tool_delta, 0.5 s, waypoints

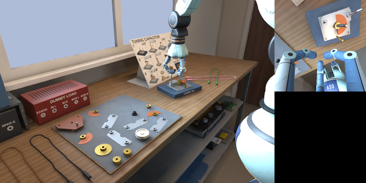R 186 306 893, 1 100 0, 97 -1 -25, 20, tips 0 -19 132, 15 9 132, -15 9 132. Base. Camera 1234, -1 40 91, 100 3 0

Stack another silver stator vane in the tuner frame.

R409489526501500381502t500500501i501500501m498500501 B500500500
